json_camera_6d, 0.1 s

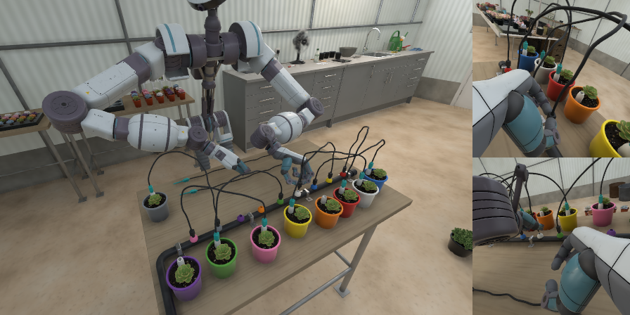R 41 45 954, 64 40 66, 47 47 -75, 10, tips 24 36 133, 26 80 135, 9 54 93. L 251 111 846, 11 97 -21, -99 9 -9, 0, tips 26 -44 134, 27 -72 135, 9 -56 78. Base. Camera 637, -3 -84 -54
{"right": {"position": [0.041, 0.045, 0.954], "rotation": [0.606, -0.787, -0.113, 0.472, 0.470, -0.746], "gripper": 0.010, "thumb": [0.024, 0.036, 0.133], "index": [0.026, 0.080, 0.135], "middle": [0.009, 0.054, 0.093]}, "left": {"position": [0.251, 0.111, 0.846], "rotation": [0.071, -0.218, -0.973, -0.991, 0.093, -0.093], "gripper": 0.000, "thumb": [0.026, -0.044, 0.134], "index": [0.027, -0.072, 0.135], "middle": [0.009, -0.056, 0.078]}, "base": [0.000, 0.000, 0.000]}

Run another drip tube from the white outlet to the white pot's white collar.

{"right": {"position": [0.041, 0.045, 0.954], "rotation": [0.607, -0.786, -0.114, 0.471, 0.472, -0.745], "gripper": 0.010, "thumb": [0.024, 0.036, 0.133], "index": [0.026, 0.080, 0.135], "middle": [0.008, 0.054, 0.093]}, "left": {"position": [0.251, 0.111, 0.846], "rotation": [0.070, -0.218, -0.974, -0.991, 0.093, -0.092], "gripper": 0.000, "thumb": [0.027, -0.057, 0.127], "index": [0.030, -0.059, 0.128], "middle": [0.009, -0.056, 0.075]}, "base": [0.000, 0.000, 0.000]}
